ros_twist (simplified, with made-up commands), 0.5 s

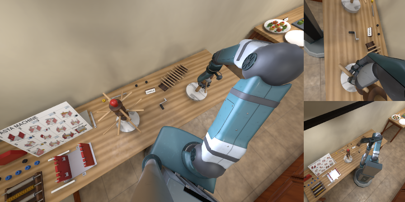R 547 38 1098, 8 -60 -80, -10 79 -60, 6, tips 15 36 123, 24 57 125, 6 57 125. Base. Camera -6 200 1737, 38 19 -90, 45 -89 0

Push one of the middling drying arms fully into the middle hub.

twist: {linear: {x: 0.005, y: -0.002, z: 0.000}, angular: {x: 0.00, y: 0.01, z: 0.02}}
gripper: {position: 0.000}
thumb: {thumb_x: -0.003, thumb_y: 0.001, thumb_z: 0.000}
index: {index_x: 0.000, index_y: 0.000, index_z: 0.000}
middle: {middle_x: 0.000, middle_y: 0.000, middle_z: 0.000}
cmd_vel: {linear: {x: 0.000, y: 0.000}, angular: {z: 0.000}}
